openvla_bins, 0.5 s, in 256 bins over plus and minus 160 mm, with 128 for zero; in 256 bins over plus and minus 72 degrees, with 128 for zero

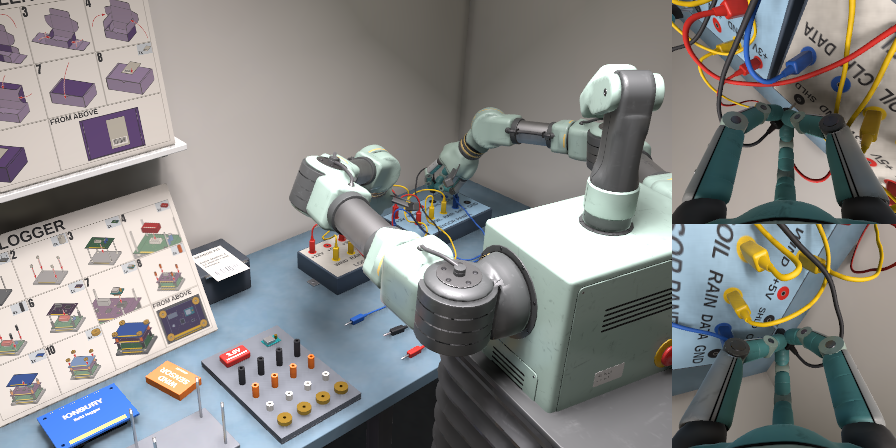R 242 -96 1840, -39 48 78, -50 -83 26, 3, tips 0 -5 143, 11 3 146, -11 4 145. L 79 -26 1727, 0 35 94, 15 93 -35, 3, tips 0 5 143, 11 -3 145, -12 -3 146. Base. Camera 910, 0 -87 -49

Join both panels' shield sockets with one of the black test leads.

128 140 135 128 128 128 0 128 131 126 129 126 129 127 125 129 128 140 134 128 128 128 0 128 128 128 128 128 128 128 128 128 128 128 128
